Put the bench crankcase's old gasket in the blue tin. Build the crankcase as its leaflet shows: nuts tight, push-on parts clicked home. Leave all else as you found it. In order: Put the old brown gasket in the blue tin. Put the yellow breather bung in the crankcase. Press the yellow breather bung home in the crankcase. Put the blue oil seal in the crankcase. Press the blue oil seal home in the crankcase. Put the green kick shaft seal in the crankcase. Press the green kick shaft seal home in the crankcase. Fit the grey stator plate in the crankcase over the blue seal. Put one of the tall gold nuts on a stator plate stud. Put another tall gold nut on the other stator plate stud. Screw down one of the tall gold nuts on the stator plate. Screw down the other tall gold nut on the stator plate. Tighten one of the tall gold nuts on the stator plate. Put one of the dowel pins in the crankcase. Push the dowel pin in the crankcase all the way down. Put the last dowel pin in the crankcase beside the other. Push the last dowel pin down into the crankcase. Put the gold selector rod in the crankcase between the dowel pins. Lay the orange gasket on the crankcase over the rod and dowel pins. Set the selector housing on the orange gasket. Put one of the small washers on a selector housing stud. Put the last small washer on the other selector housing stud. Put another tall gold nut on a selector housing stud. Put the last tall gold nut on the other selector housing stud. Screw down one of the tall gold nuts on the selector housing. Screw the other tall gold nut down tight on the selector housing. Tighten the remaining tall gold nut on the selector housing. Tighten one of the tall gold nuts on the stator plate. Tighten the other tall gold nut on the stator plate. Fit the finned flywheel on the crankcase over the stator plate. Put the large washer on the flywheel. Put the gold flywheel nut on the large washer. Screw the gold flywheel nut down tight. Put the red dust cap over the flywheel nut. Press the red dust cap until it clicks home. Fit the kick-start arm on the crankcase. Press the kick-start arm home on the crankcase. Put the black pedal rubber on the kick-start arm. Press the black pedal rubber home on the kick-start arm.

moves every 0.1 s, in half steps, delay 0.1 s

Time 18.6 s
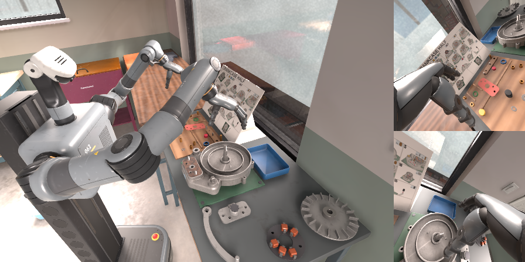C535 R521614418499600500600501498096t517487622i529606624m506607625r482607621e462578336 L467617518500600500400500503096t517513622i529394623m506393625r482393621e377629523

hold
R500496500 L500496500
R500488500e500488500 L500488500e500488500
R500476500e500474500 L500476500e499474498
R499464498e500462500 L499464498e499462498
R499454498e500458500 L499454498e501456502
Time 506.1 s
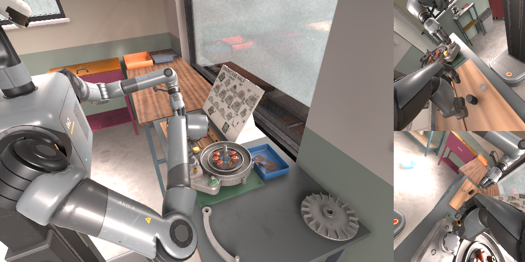C535 R481646414501600499460501592017t517531623i525565625m506565624r487540567e481611306 L464652489499600501464499593021t517480608i526428609m506456575r487460567e378603479

Rm500495500
Rt500503500i500495500m500495500
Rt500503500m500495500
Rt500504500i500500499m500495500
Ri500500499m500495500
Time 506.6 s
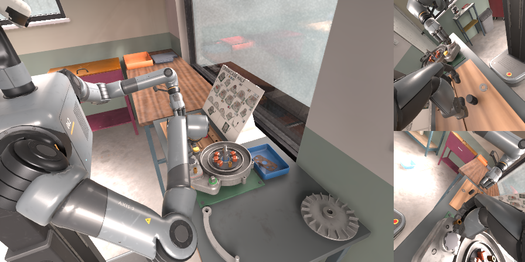C535 R481647414501600499460501592008t517535623i525561625m506558625r487540567e481611306 L464652489499600501464499593021t517480608i526428609m506456575r487460567e379603479

Rt501505499i500495499m500497499
Rt502516494i499489497m500492496r500500498
Rt503522490i499485495m500489493r500500497
Rt503525488i499485494m500488493
Rr500500497
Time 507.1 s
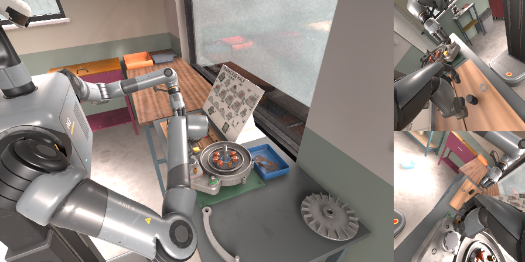C535 R481647414501600499460501592003t516538622i525560624m506556624r487540564e481611306 L464652489499600501464499593021t517480608i526428609m506456575r487460567e379603479

Rt504525488i499484494r500500497
Rt504524489i499485494
Rt504523490i499485495r500500497
Rt504525488i499484494m500488493
Rt504524489i499485494r500501497
Rt504523490i499485494m500489494
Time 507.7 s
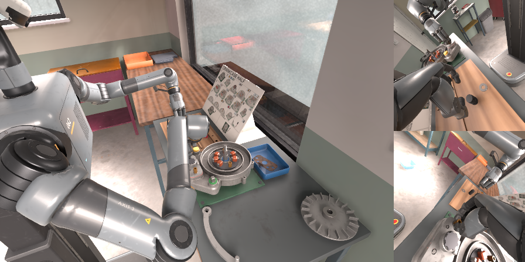C535 R481647414501600499460501592003t516538622i525559624m506556624r487541559e481611306 L464652489499600501464499593021t517480608i526428609m506456575r487460567e379602479

Rr500501498
R500498500500502500500
R500498500500510500500
R500498500500518500500r500501499
R500498500500522500500
R500498500500524500500t505524490
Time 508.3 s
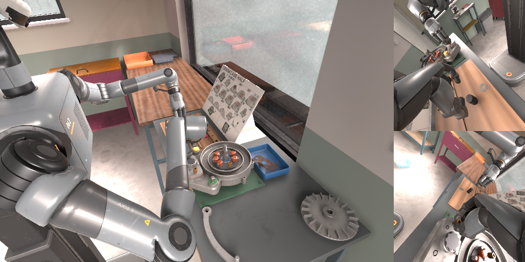C535 R481647414501600499469501595003t516538623i525559624m506556624r487542557e479612305 L464652488499600501464499593021t517480608i526428609m506456575r487460567e378603479

R500498500500524500500
R497498499500522500500m500491495
R498498501502522499500t506525488i499483493m500496498
R498498501501522497500t506523489i499484494m500498499
R498498501499522498500t507525488i499483493
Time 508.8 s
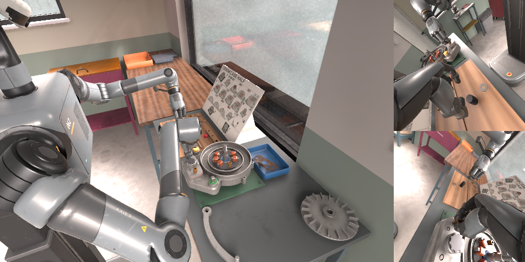C535 R481647414500600499491501600000t515539622i525560624m506550621r486543557e476616303 L464652488499600501464499593021t517480608i526428609m506456575r487460567e379603479

R499498503500522500500t508528486i498481492m500495498
R499498503500524500500t509532483i498479491m500493496
R499498503500522500500t510533482m500492496
hold
R499498503501504497500m500493496
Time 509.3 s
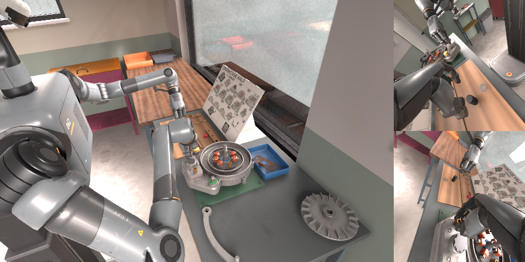C535 R481647414500600499511501599000t514539622i525559624m506550621r486543557e473619303 L464652488499600501464499593021t517480608i526428609m506456575r487460567e379603479

hold
hold
R499498503500510500500
R499498503500520500500t511533481i498479490
R499498503500524500500
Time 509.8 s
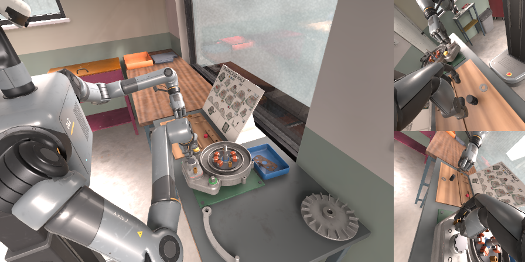C535 R481647414500600499516501599000t513539622i525559624m506551622r486543557e471620303 L464652488499600501464499593021t517480608i526428609m506456575r487460567e379603479

R499498503500524500500
R499498503499524498500
R499498503499522498500t513534481m500493496
R499498503500522500500
R499498503500524500500
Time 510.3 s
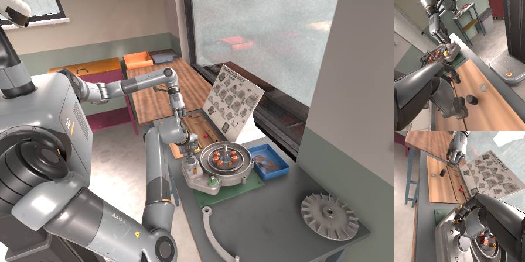C535 R481647414500600499537501593000t514539622i525559624m506552622r486543557e468623305 L464652488499600501464499593021t517480608i526428609m506456575r487460567e378603479

R499498503500524500500
R499498503500524500500
R501498502500524500500
R501500502500524500500
R501500502500516500500t508533482i498480491
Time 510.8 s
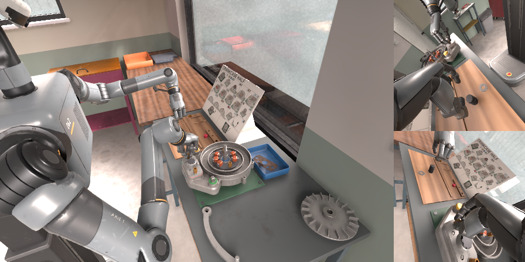C535 R480647414500600499556501583000t518539622i525559624m506552622r486543557e464626308 L464652488499600501464499593021t517480608i526428609m506456575r487460567e378602479

hold
hold
R501498502t504518493i499489496m500496498
R501496502t500499500i500499500m500499500
Ri500501500m500501500
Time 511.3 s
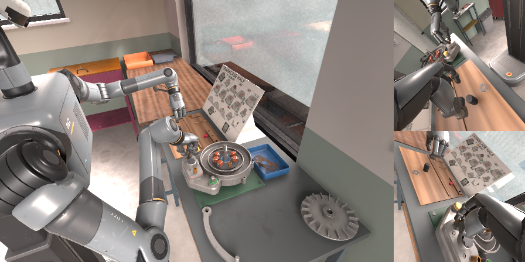C535 R480646414500600499559501581000t518539622i525559624m506553622r486543557e464626309 L464652488499600501464499593021t517480608i526428609m506456575r487460567e378603479

R501496502t500499500i500501500m500502500
R500494500t501500499i500502499
R498494501t500499499i500502499m500503500
R498496501t500494500i501506500m500509501r500499504
R500496500t499492500m500511501r500498506
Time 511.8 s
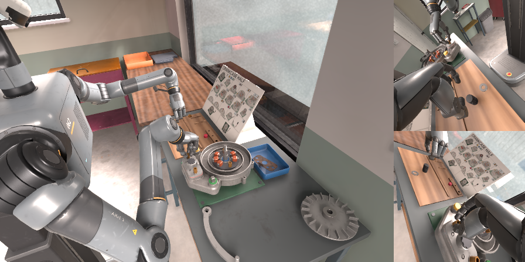C535 R481645414500600499560501580008t518535622i525563624m506556623r486543557e464626309 L464652488499600501464499593021t517480608i526428609m506456575r487460567e379602479

R500490500500496500500t499493501i500503501m500511502r500497507
R499486498500494500500t499497501i500499500m500504501r500499505
R499484498500496500500m500500501r500500504e513492499
R500484500e513492502
R500488500r500500502e505496504
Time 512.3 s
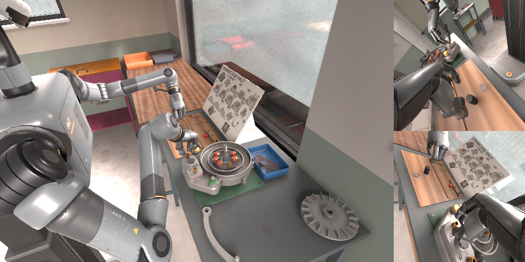C535 R480642414500600499557501582021t517528623i525566625m506566625r487540565e466625310 L464652488499600501464499593021t517480608i526428609m506456575r487460567e378603479

R500492500
hold
hold
hold
R501500497500494500500
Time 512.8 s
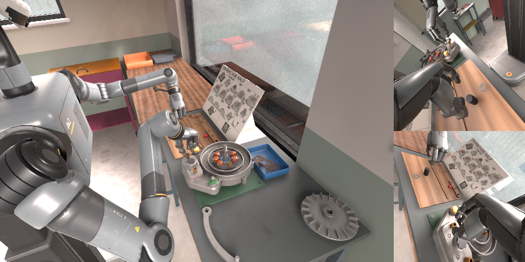C535 R480641414500600499557501582021t517528624i525566625m506565625r487540566e466625310 L464652488499600501464499593021t517480608i526428609m506456575r487460567e378603479

R501500494500490500500
R505500492500484500500
R504500491498478501500
R503500489500474500500
R504500488500472500500
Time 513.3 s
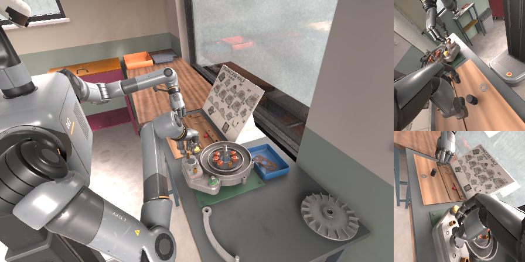C535 R481641412500600499542501591021t517528624i525566625m506565625r487540566e468623306 L464652488499600501464499593021t517480608i526428609m506456575r487460567e378603479

R506500487500470500500
R504500488500470500500
R504500488500472500500
R505500490499472503500
R505500490499470503500
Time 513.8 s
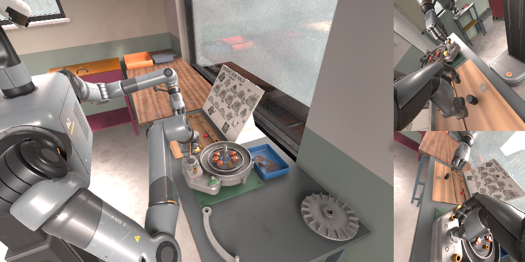C535 R482641409500600499515501599021t517528624i525566625m506565625r487540566e472618300 L464652488499600501464499593021t517480608i526428609m506456575r487460567e379603479

R504500488500470500500
R503500489500470500500
R505498490500470500500
R505500490501470502500
R504502488498472501500
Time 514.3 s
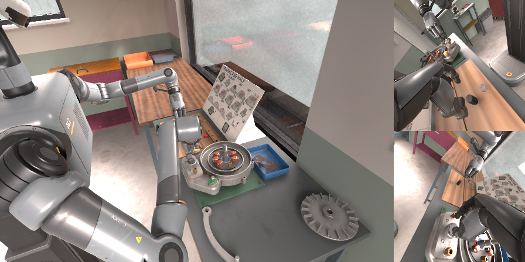C535 R484641406501600499486501599021t517528624i525566625m506565625r487540566e477613297 L464652488499600501464499593021t517480608i526428609m506456575r487460567e378603479

R504500488498472501500
R504500491500470500500
R504500491500470500500
R503500489498470501500
R504500488499470503500
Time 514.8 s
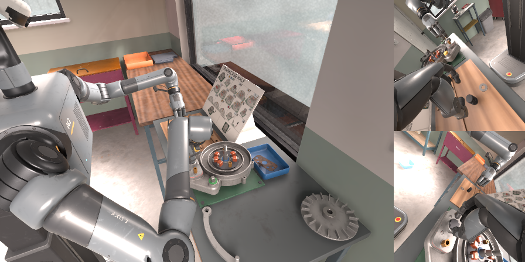C535 R485641403501600499458501591021t517528624i525566625m506565625r487540566e480609297 L464652488499600501464499593021t517480608i526428609m506456575r487460567e378603479

R505500490501470502500
R504500491500472500500
R504498491500472500500
R503500489498470501500
R503500489498470501500
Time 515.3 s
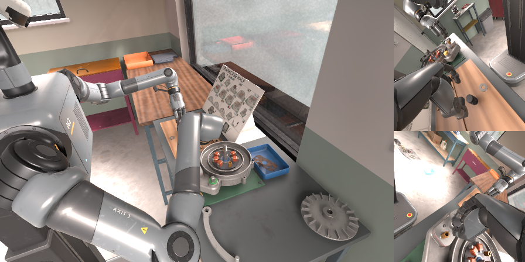C535 R486641400501600499434501575021t517528624i525566625m506565625r487540566e483606299 L464652488499600501464499593021t517480608i526428609m506456575r487460567e378603479

R505500490500470500500
R505500490500470500500
R504500488500470500500
R504502488498470501500
R504500488498472501500
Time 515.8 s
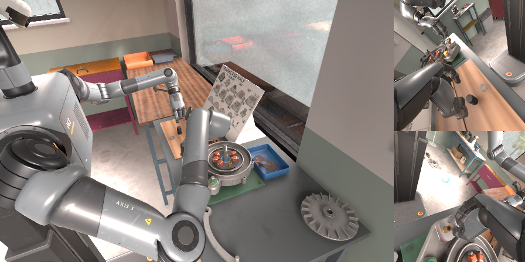C535 R487642397501600499415501553021t517528624i525566625m506565625r487540566e486603303 L464652488499600501464499593021t517480608i526428609m506456575r487460567e378603479

R503500489500472500500
R503500489500470500500
R504500488498470501500
R504500488498474501500
R505502490500476500500
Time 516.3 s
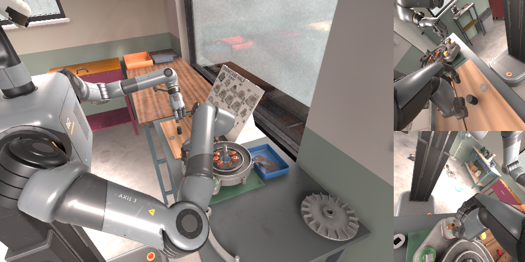C535 R488642394500600499404500528021t517528624i525566625m506565625r487540566e488601307 L464652488499600501464499593021t517480608i526428609m506456575r487460567e378603479

R502510492500482500500
R501518494500490500500
R501520497
R500516500
R500510500
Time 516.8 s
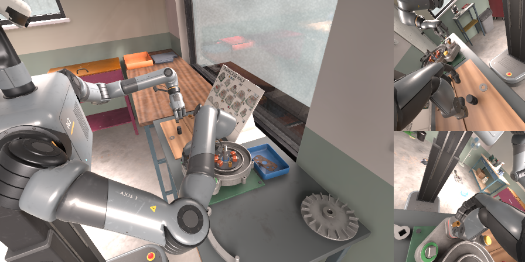C535 R489646393500600500402500519021t517528624i525565625m506565625r487540566e488601308 L464652488499600501464499593021t517480608i526428609m506456575r487460567e378603479

hold
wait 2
Rt500505500i500495500m500495500
hold
Rt500505500m500495500
Rt500505500i500495500m500494500
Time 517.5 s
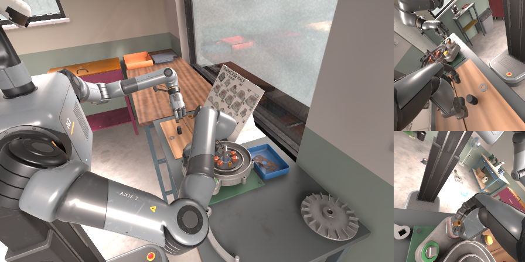C535 R489646393501600500402501520013t517532624i525561625m506561625r487540566e487602308 L464652488499600501464499593021t517480608i526428609m506456575r487460567e379603479

Rt500504500i500495500m500495500
Rt500504500i500495500m500499500
Rt500499500m500500499
Rt502515495i499493497m500492496r500500499
Rt503526489i499488495m500485493r500500497
Rt504528488i499487494m500485493
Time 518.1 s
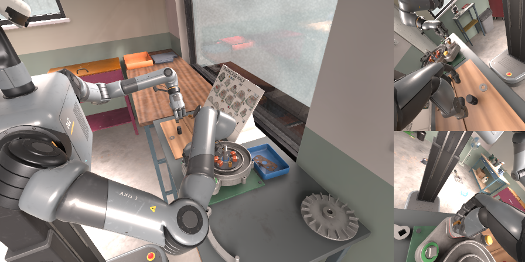C535 R489646393501600500402501520005t517536623i524557625m506558625r487540566e487602308 L464652488499600501464499593021t517480608i526428609m506456575r487460567e378603479

Rt503527488r500500497
Rm500486493r500500497
Rr500500497
Rt503526489r500500497
hold
